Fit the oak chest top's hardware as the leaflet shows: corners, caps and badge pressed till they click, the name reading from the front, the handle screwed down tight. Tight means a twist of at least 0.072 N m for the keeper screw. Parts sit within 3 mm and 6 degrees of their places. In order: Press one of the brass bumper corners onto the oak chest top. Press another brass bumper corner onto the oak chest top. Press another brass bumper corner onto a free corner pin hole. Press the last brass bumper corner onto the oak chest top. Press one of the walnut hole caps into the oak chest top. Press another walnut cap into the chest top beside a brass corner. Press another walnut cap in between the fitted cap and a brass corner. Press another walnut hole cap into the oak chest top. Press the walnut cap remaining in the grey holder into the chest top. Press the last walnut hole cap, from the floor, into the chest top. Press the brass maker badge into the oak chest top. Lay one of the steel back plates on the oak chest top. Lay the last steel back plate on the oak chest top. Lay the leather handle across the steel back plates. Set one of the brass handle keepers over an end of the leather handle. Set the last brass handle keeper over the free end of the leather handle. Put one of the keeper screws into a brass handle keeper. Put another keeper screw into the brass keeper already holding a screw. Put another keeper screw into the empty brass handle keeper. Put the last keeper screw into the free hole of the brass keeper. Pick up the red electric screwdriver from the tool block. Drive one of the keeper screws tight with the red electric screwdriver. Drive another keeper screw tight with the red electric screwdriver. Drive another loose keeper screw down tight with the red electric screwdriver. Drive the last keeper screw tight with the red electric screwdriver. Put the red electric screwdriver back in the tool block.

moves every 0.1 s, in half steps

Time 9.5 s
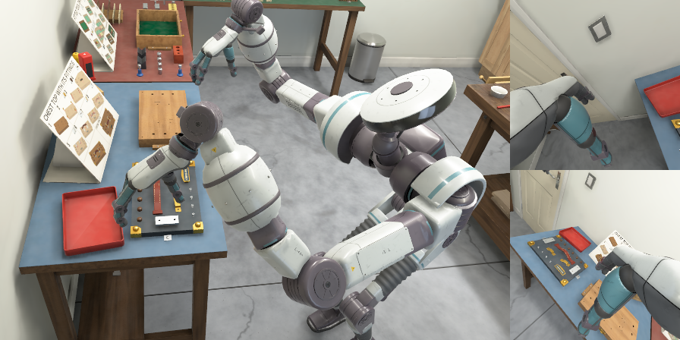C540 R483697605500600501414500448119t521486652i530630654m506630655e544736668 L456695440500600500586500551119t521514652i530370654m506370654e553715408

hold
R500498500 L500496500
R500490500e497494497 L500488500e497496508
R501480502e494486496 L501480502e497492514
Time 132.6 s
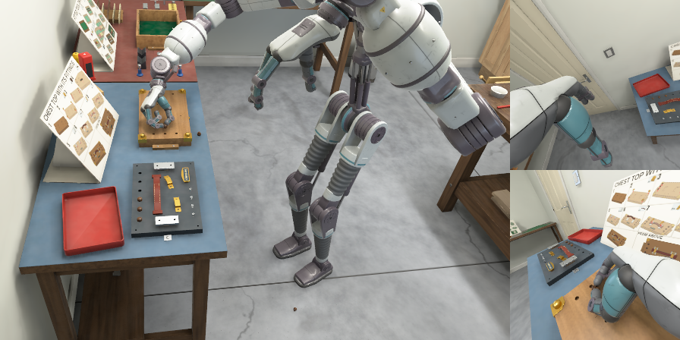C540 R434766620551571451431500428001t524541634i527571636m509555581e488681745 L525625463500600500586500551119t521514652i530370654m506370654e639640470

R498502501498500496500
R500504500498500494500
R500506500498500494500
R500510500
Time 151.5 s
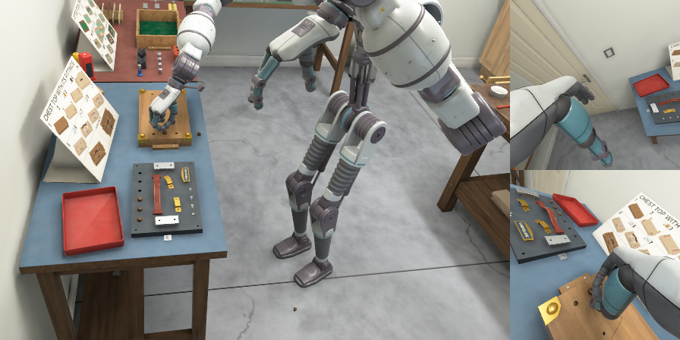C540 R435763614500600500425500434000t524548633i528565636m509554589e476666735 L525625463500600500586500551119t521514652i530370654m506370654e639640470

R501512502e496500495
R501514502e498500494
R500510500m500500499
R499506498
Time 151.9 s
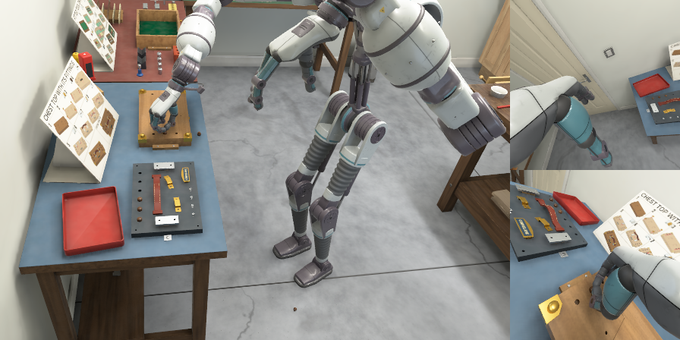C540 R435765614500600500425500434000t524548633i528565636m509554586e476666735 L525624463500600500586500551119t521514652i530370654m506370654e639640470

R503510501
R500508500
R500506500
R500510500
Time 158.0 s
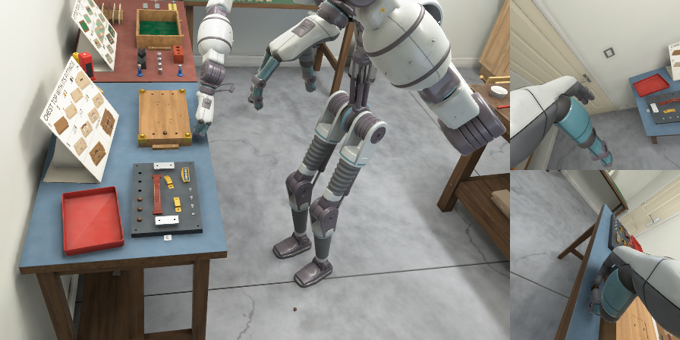C540 R467777628472596502502502400001t524542633i527572636m508554593e484663749 L525625463500600500586500551119t521514652i530370654m506370654e639640470

Rt500499500i500499499
Rt501501499i501497498m500500498
Rt501503498i501497497m500499496
R500494500t501504498i501496498
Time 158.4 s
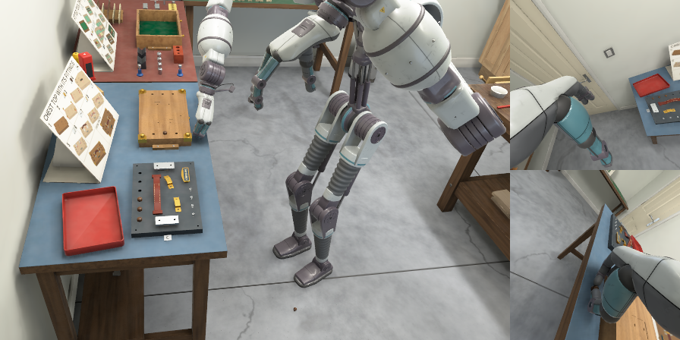C540 R467777628472596502502502400001t524541633i527571635m508554590e484663749 L525625463500600500586500551119t521514652i530370654m506370654e639640470

R500488500i500496499m500500496
R500486500m500500496
R500488500m500500496e497488499
Rm500500496
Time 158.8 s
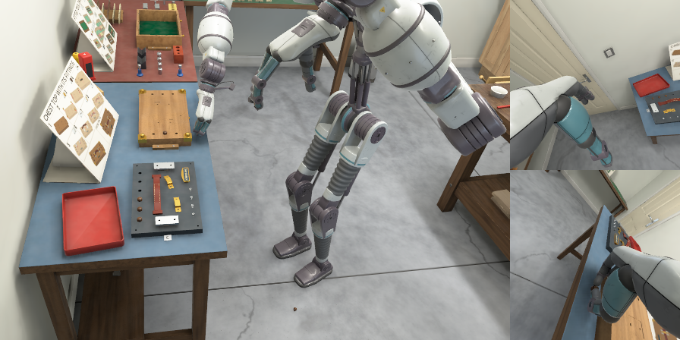C540 R467775628472596501502502400001t524541633i527570636m508554586e484662749 L525625463500600500586500551119t521514652i530370654m506370654e639640470

hold
R500502500m500501497
hold
hold
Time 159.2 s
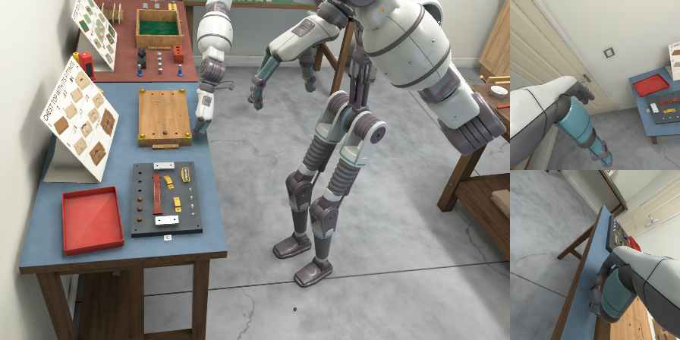C540 R467774628472596501502502400001t524541633i527570636m508555582e483661749 L525625463500600500586500551119t521514652i530370654m506370654e639640470

hold
R500484500
R500462500
R500434500
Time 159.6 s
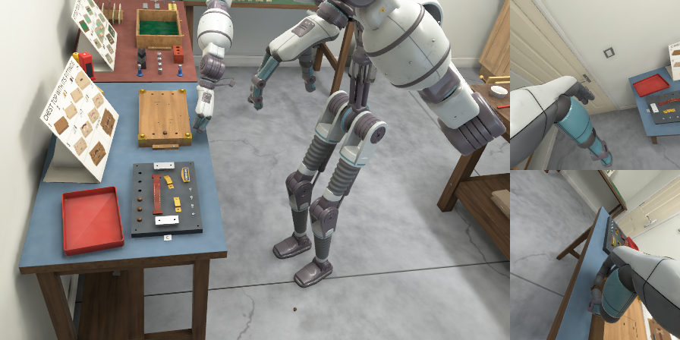C540 R467771628472596502502502400001t524541633i527570636m508555582e484659750 L525625463500600500586500551119t521514652i530370654m506370654e639640470

R499416503500502500500
R486418514500508500500
R471438525499518498500
R457466537499528498500
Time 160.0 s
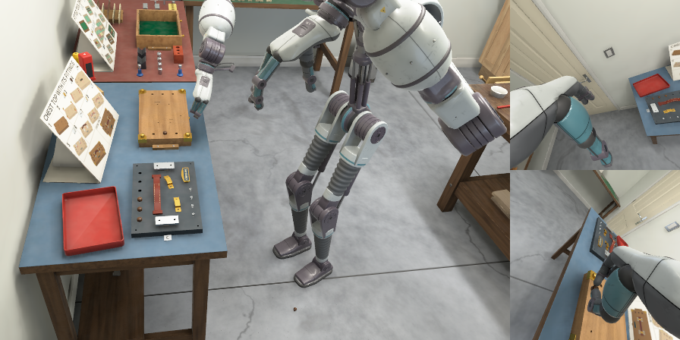C540 R463754632472596503493501400001t524541633i527570636m508555582e487652757 L525625463500600500586500551119t521514652i530370654m506370654e639640470

R448486546499534498500
R442496548499536498500e518490523
R441500551497538499500e517490519
R442500548497538499500
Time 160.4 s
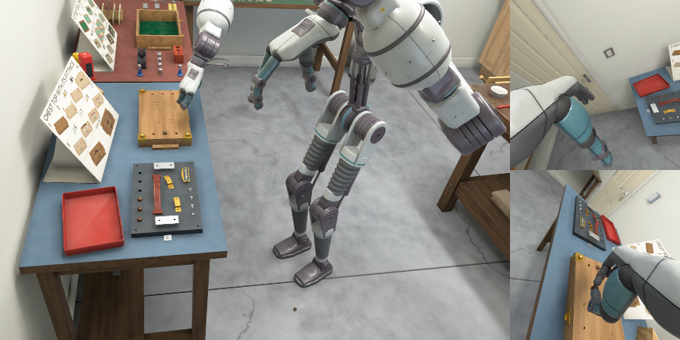C540 R452753641475596509469501405001t524541633i527570636m508555582e492650762 L525625463500600500586500551119t521514652i530370654m506370654e639640470

R449508545500536500500
R462534533500526500500
R478558520500514500500
R490558508
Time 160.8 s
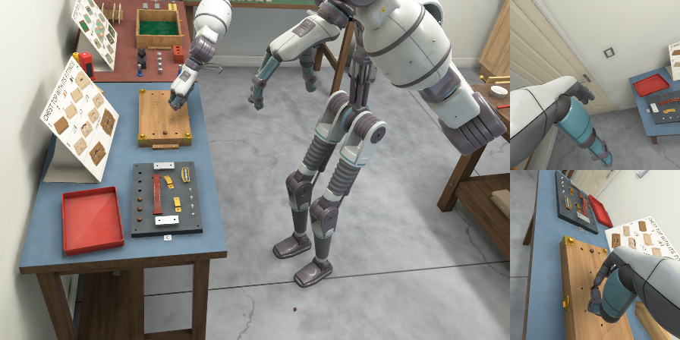C540 R444759649478597513452501413001t524541633i527570636m508555582e492652762 L525625463500600500586500551119t521514652i530370654m506370654e639640470

R496542502
R497520499
R502506499
hold
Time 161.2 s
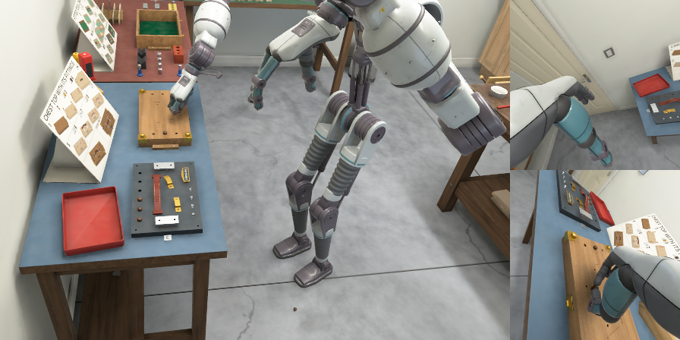C540 R444765649478597513451500413001t524541633i527570636m508555582e491654761 L525625463500600500586500551119t521514652i530370654m506370654e639640470

hold
R500502500499500503500
R502504499498500505500
R502504499499500507500
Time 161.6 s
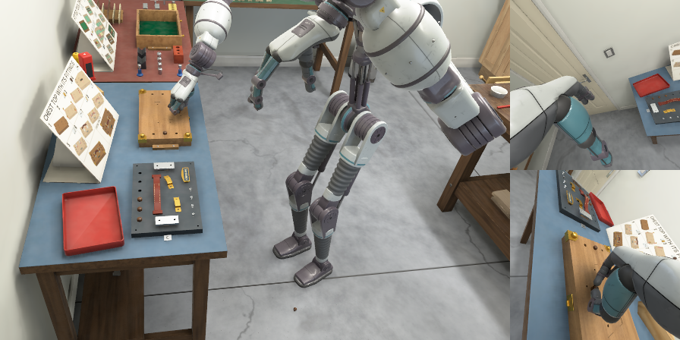C540 R444765649475596512451499413001t524541633i527570636m508555582e492655761 L525625463500600500586500551119t521514652i530370654m506370654e639640470

R503506501
R503506501499500503500
R502508499
R500508500
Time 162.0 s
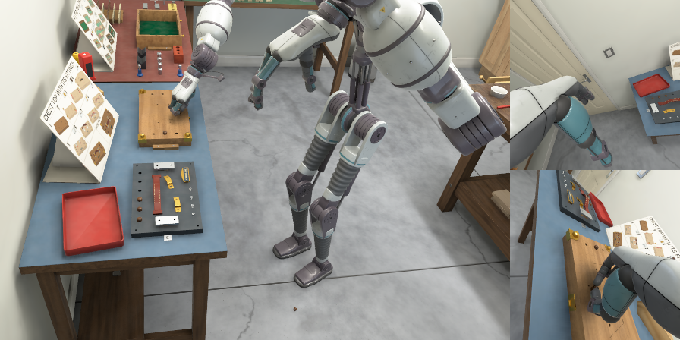C540 R444767649474596512451497413001t524541633i527570636m508555582e492656761 L525625463500600500586500551119t521514652i530370654m506370654e639640470

hold
hold
hold
Rt500503499i501497499m500500499
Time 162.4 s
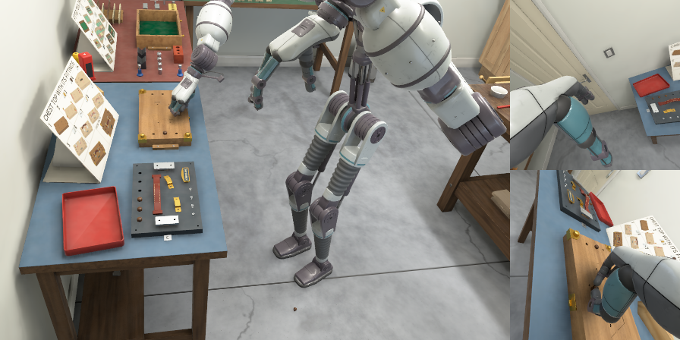C540 R444767649474596512451497413001t524541633i527570636m508555582e492656761 L525625463500600500586500551119t521514652i530370654m506370654e639640470

Rt500501500i500499500m500500499
Rt500499500i500501500m500500501
Rm500500501
Rt500498500i500502500
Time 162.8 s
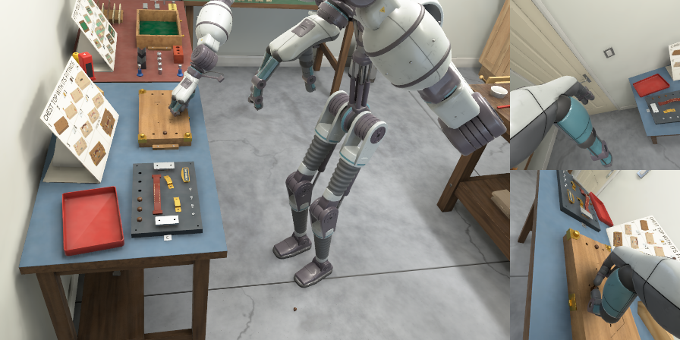C540 R444767649474596512451497413002t524540633i527571636m508555582e492656761 L525625463500600500586500551119t521514652i530370654m506370654e639640470

Rt500497500i499504500m500500503
Rt500495500i499508500m500499506
Rt500494500i499509499m500500507
Rt500496500m500500507
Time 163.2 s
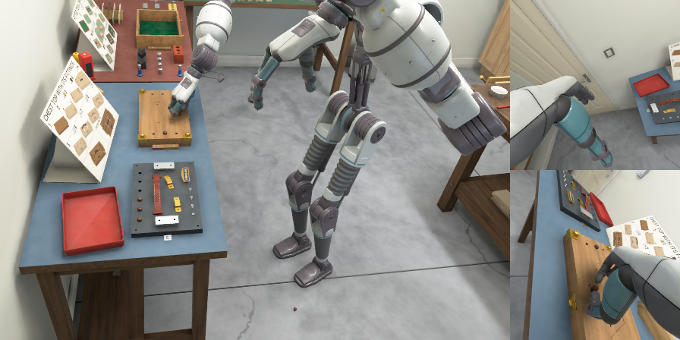C540 R444767649474596512451497413012t524535633i526580635m508554588e492656761 L525625463500600500586500551119t521514652i530370654m506370654e639640470

Rt500499500m500500505
Rt500501500
Rm500500502
hold
R500492500
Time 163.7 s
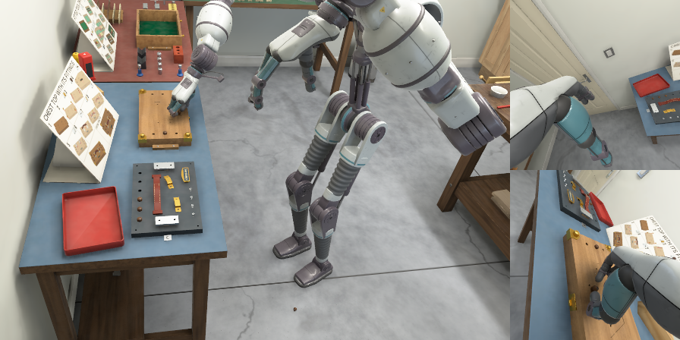C540 R444767649474596512451497413012t524535633i526582635m508554593e492656761 L525625463500600500586500551119t521514652i530370654m506370654e639640470

R500482500
R500474500
R500468500
R500456500
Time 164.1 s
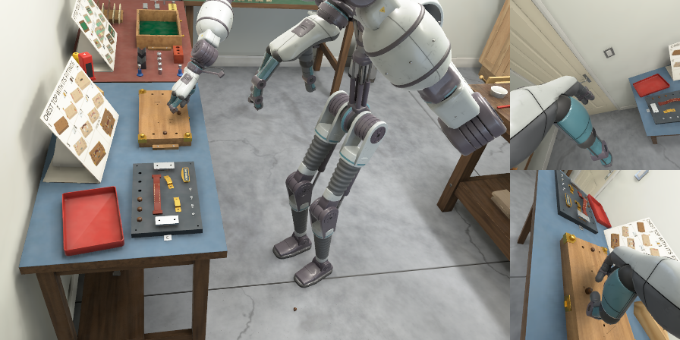C540 R444761649474596512451497413012t524535633i526582635m508554593e493654763 L525625463500600500586500551119t521514652i530370654m506370654e639640470

R498446501
R500454500
R500468500
R500484500
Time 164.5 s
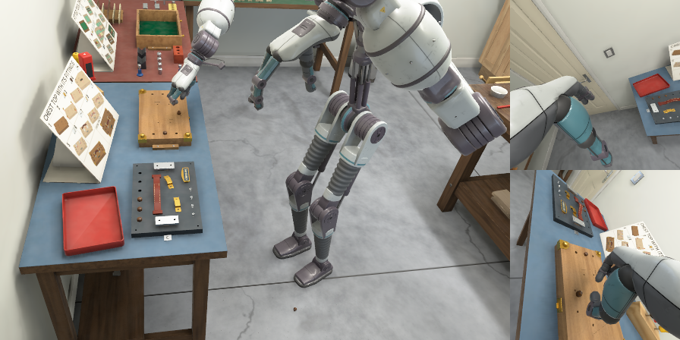C540 R444753649474596512451497413012t524535633i526582635m508554593e495651765 L525625463500600500586500551119t521514652i530370654m506370654e639640470

hold
hold
hold
R500500500498500494500
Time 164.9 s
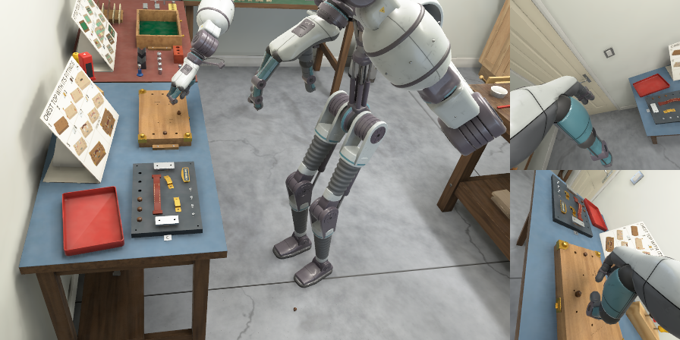C540 R444752649474596512451497413012t524535633i526582635m508554593e495650765 L525625463500600500586500551119t521514652i530370654m506370654e639640470

R498500501494500490500
R496500502489502483500e502486506
R497500503484504476500
R495500504481504471500
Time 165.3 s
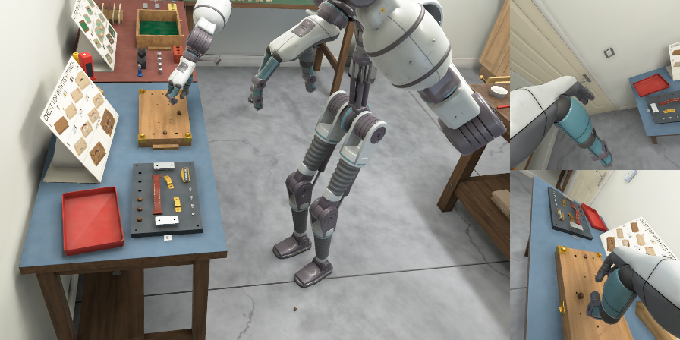C540 R444752649488599503449496414012t524535633i526582635m508554593e496648766 L525625463500600500586500551119t521514652i530370654m506370654e639640470

R495500504481504469500
R495500504479504470500
R495502504479504470500
R495502504481504469500
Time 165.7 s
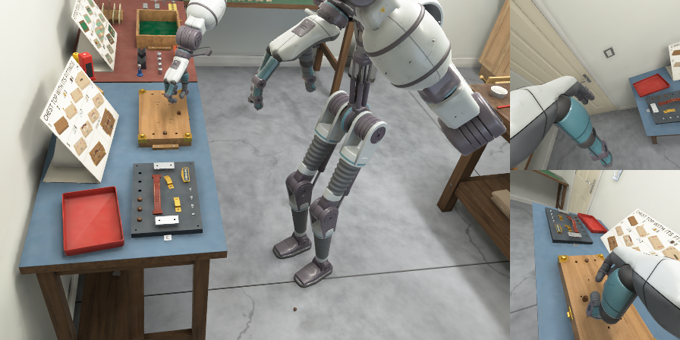C540 R444752649510599488446495416012t524535633i526582635m508554593e496647767 L525625463500600500586500551119t521514652i530370654m506370654e639640470

R496504502481506471500
R496504502481506471500e502518499
R497504503481504469500
R499506503478504468500
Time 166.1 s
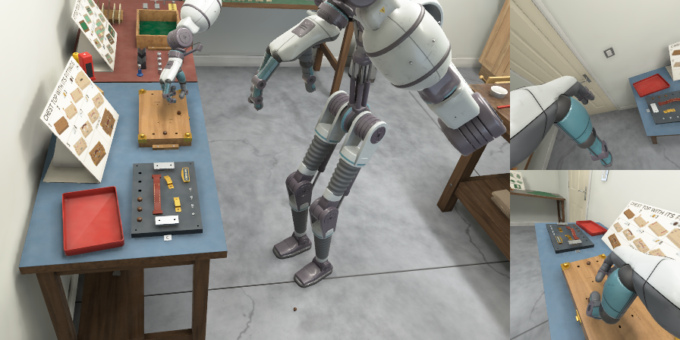C540 R444753649527593477443496418012t524535633i526582635m508554593e496650767 L525625463500600500586500551119t521514652i530370654m506370654e639640470

R496504502478504468500
R498506501478504468500
R498506501478506468500
R499514503480506472500
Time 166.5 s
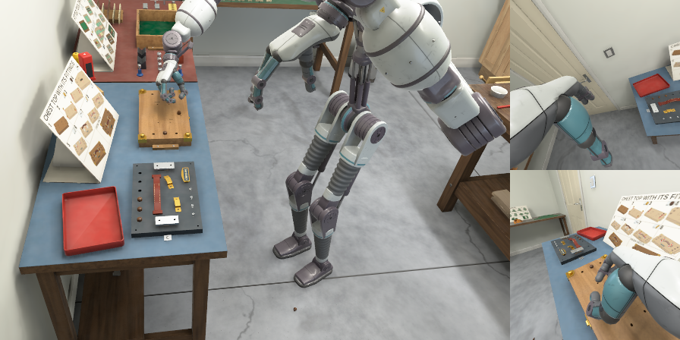C540 R444753649548578460438497421012t524535633i526582635m508554593e495655765 L525625463500600500586500551119t521514652i530370654m506370654e639640470

R498530501484504476500
R500542500489502485500e495544483
R500542500e502542488
R500532500e504530494
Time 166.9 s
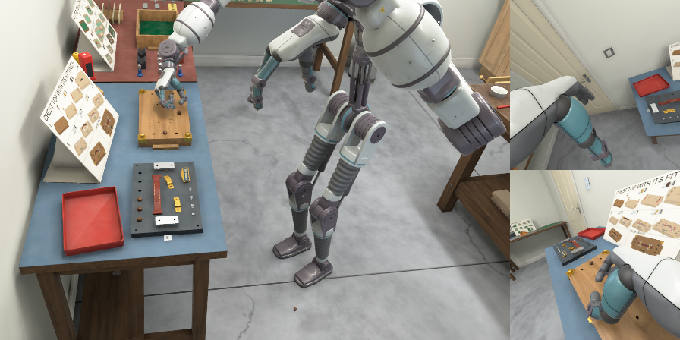C540 R444760649554571455437498422012t524535633i526582635m508554593e495663762 L525625463500600500586500551119t521514652i530370654m506370654e639640470

hold
hold
R500498500
hold
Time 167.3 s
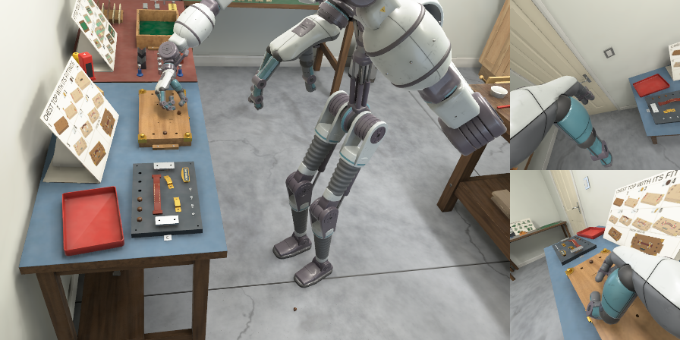C540 R444762649554571455437498422012t524535633i526582635m508554593e495665761 L525625463500600500586500551119t521514652i530370654m506370654e639640470

R500506500
R500518500
R502524499
R502522499e506524498
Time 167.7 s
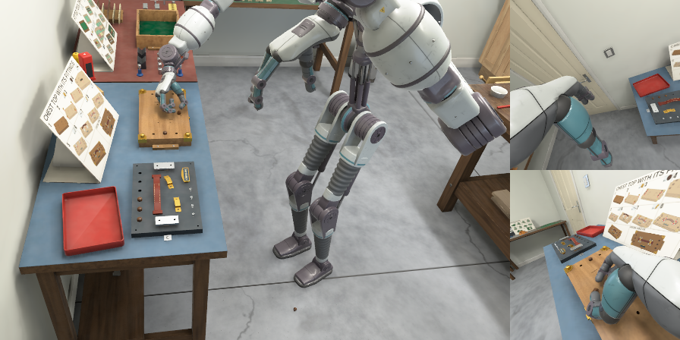C540 R444765649554571455437498422012t524535633i526582635m508554593e495667760 L525625463500600500586500551119t521514652i530370654m506370654e639640470

R500516500
R501514502
R497506499
R502506499
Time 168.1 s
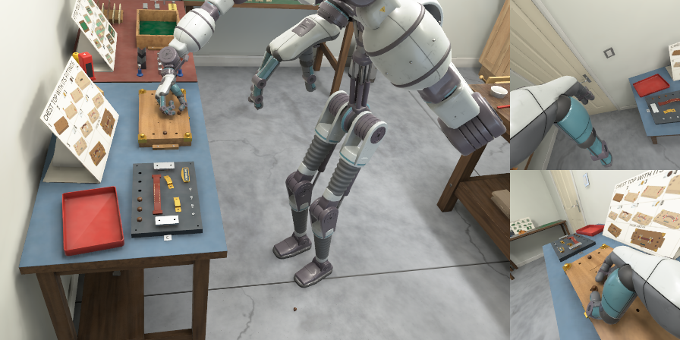C540 R444768649554571455437498422012t524535633i526582635m508554593e495670760 L525625463500600500586500551119t521514652i530370654m506370654e639640470

R502504499499500498500
hold
Rt500502500i500497500
Rt500504500i500495500
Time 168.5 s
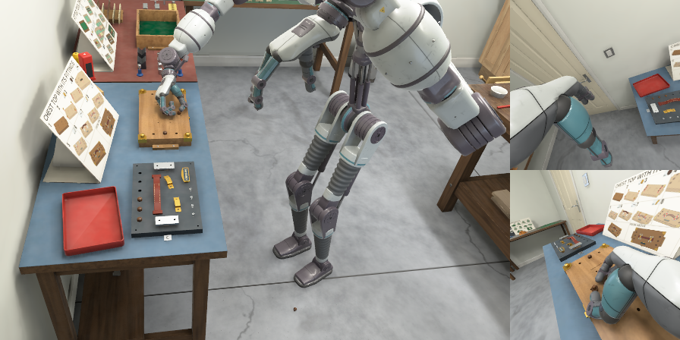C540 R444768649554570454437498422011t524536633i526580635m508554593e495670760 L525625463500600500586500551119t521514652i530370654m506370654e639640470

Rt500504500
Rt500503500i501495500
Rt500502500i501495500
Ri501495500
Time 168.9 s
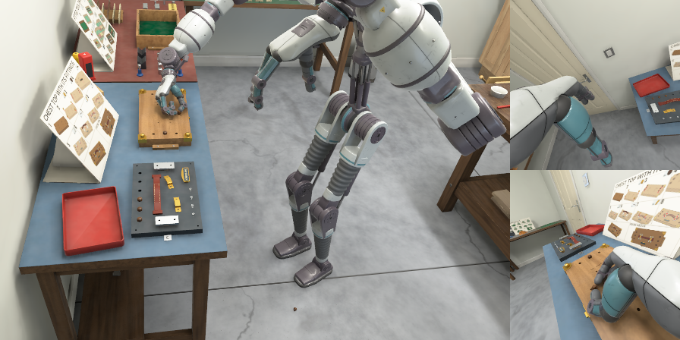C540 R444768649554570454437498422004t524540633i527574635m508554593e495670760 L525625463500600500586500551119t521514652i530370654m506370654e639640470

Rt500503500i500495500
Rt500504500i500495500
Rt500504500i500495500
Rt500501499i500499499
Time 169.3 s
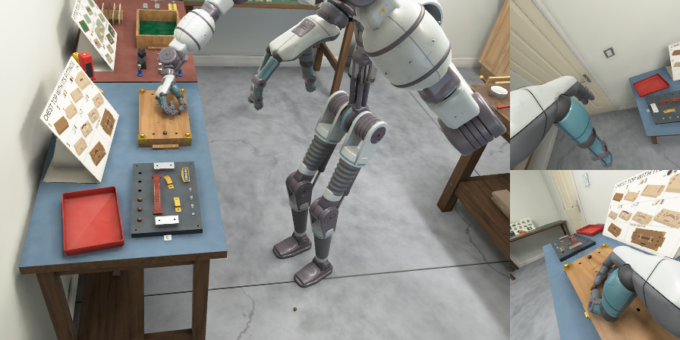C540 R444768649554570454437498422001t524541634i527571636m508554593e495670760 L525625463500600500586500551119t521514652i530370654m506370654e639640470

Rt501503497i501497497m500500497
Rm500499496
R500496500t501505498i501495498
R500490500m500500496e508502508
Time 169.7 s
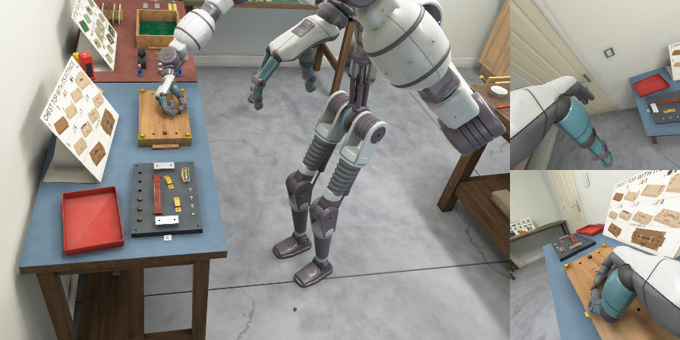C540 R444767649554570454437498422001t524541633i527571635m508553589e495670760 L525625463500600500586500551119t521514652i530370654m506370654e639640470

R500486500m500500496e510504509
R500488500m500500496e509502507
R498486501t500505498m500500496
hold
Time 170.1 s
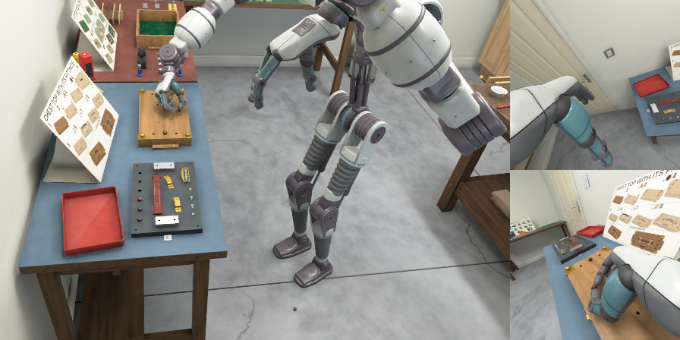C540 R444765649554571454437498422001t524541634i527571636m509554584e497670761 L525625463500600500586500551119t521514652i530370654m506370654e639640470

Rm500501497
hold
hold
R500484500
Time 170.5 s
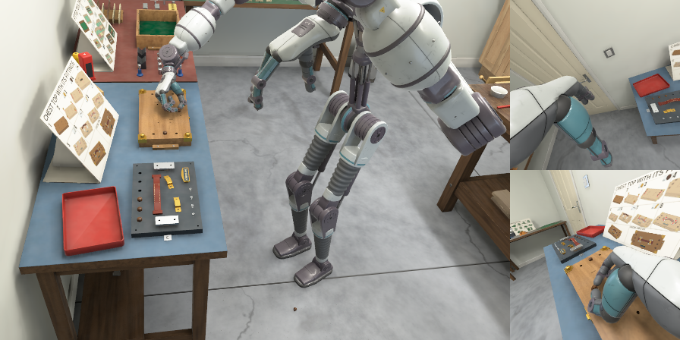C540 R444765649554570454437498422001t524541634i527571636m509555582e497670761 L525625463500600500586500551119t521514652i530370654m506370654e639640470

R500466500
R498446501502502504500
R500442500506502508500
R502456499515500515500
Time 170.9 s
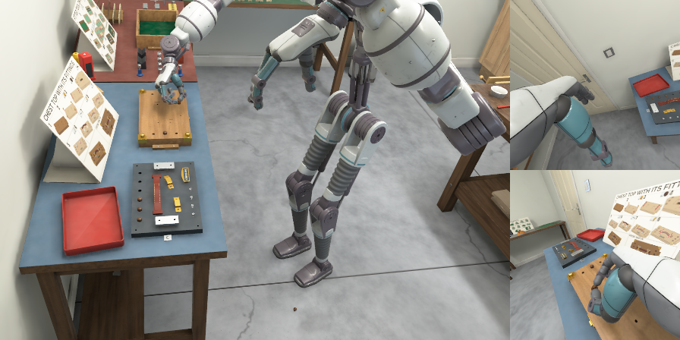C540 R444754649551574456437498423001t524541634i527571636m509555582e498664765 L525625463500600500586500551119t521514652i530370654m506370654e639640470

R504480498522500521500
R501492497524502527500
R503496497525502529500
R503494497524502527500
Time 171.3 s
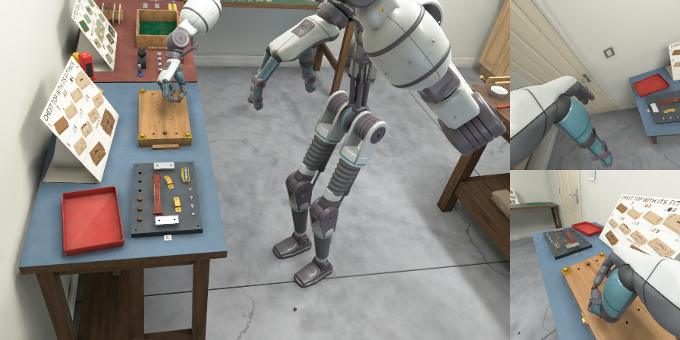C540 R444753649535589470436500423001t524541634i527571636m509555582e499657768 L525625463500600500586500551119t521514652i530370654m506370654e639640470

R503494497523502525500
R503496497523502525500e496478502
R502498499524502527500
R501498497524500527500
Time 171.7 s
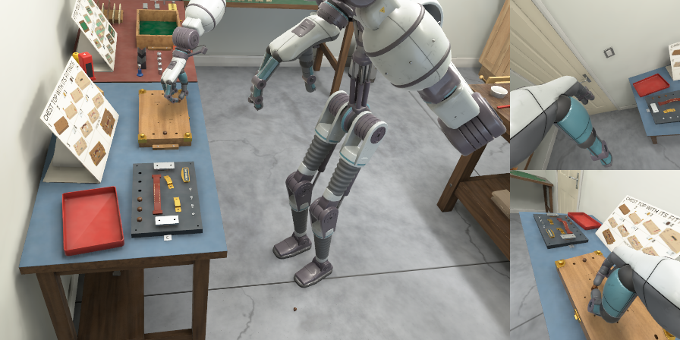C540 R444753649520597484435500424001t524541634i527571636m509555582e498652768 L525625463500600500586500551119t521514652i530370654m506370654e639640470

R503498497524502527500
R503498497525502529500
R503500497526502530500
R503500497526502530500
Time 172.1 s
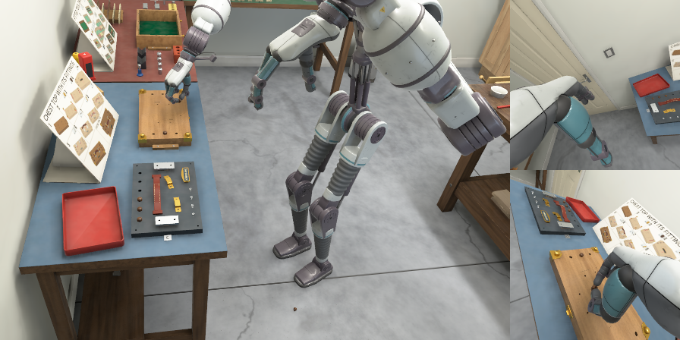C540 R444753649497600503434501425001t523541634i527570636m509555582e498654767 L525625463500600500586500551119t521514652i530370654m506370654e639640470

R503502497527502528500
R503502497527502528500
R503502497527502528500
R503504497527502528500
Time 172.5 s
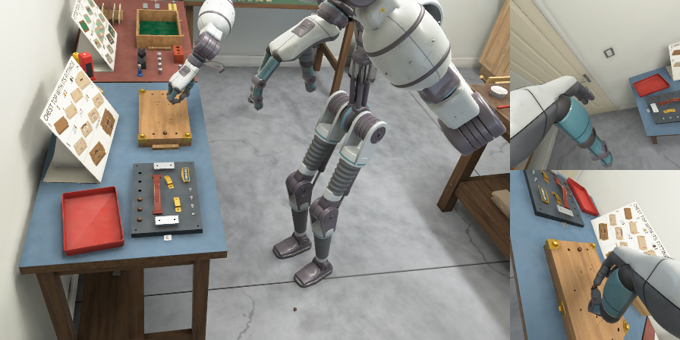C540 R444753649478595521433501426001t524541634i527570636m509555582e495658763 L525625463500600500586500551119t521514652i530370654m506370654e639640470

R503506497527502528500e475528467
R503506497528502530500
R503506497528502530500
R506508498527502528500
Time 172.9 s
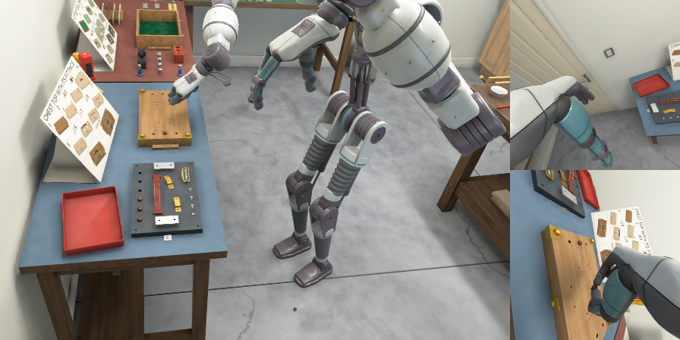C540 R443753649460583538431500427001t524541634i527570636m509555582e490665756 L525625463500600500586500551119t521514652i530370654m506370654e639640470

R504508498527502528500
R504524498523502523500
R502550499517502515500
R501560502
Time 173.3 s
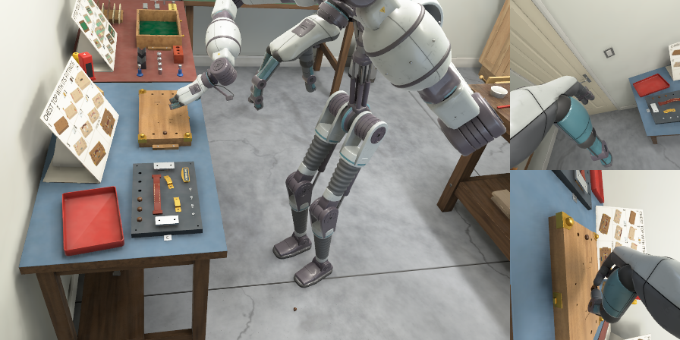C540 R443759649449571549431500428001t524541634i527570636m509555582e487674748 L525625463500600500586500551119t521514652i530370654m506370654e639640470

R500548500e497520482
R501528502
R500510500
hold
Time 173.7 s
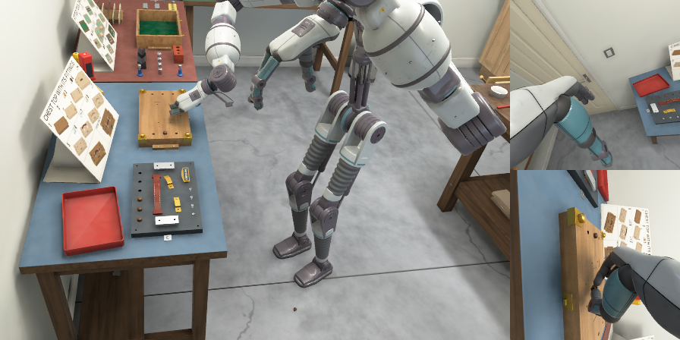C540 R443764650449571549431500428001t524541634i527570636m509555582e487677746 L525625463500600500586500551119t521514652i530370654m506370654e639640470

hold
hold
R500502500501500502500t502505498m500501499
R500506500502500504500
R502508499502500504500
